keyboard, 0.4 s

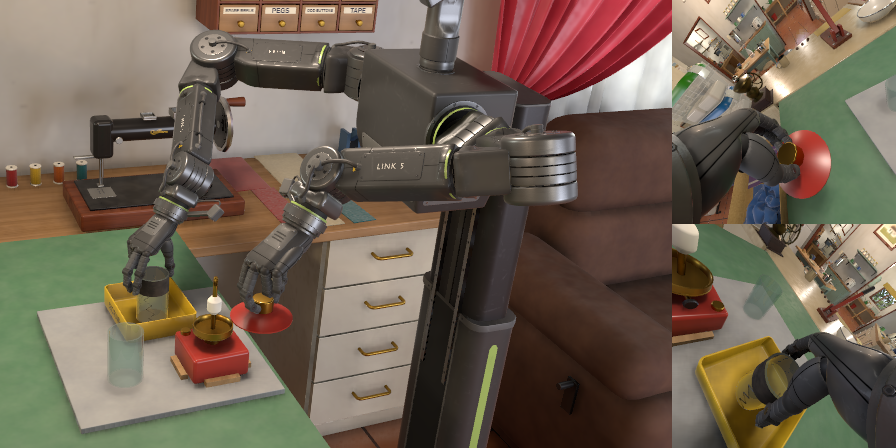R -245 841 1481, 0 100 0, -59 0 -80, 78, tips 13 -6 104, 20 85 105, 5 84 105, -8 34 53, -18 33 49. L -32 670 1151, 0 100 0, 72 0 69, 25, tips 12 -20 105, 20 -58 105, 5 -57 105, -9 -36 47, -18 -35 43. Base. Camera 1793, 5 42 90, 99 -11 0

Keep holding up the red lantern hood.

R> r22 s1 x1 ring 0 0 3 L> x15 thumb 1 -7 -2 index 0 3 0 middle 0 2 0
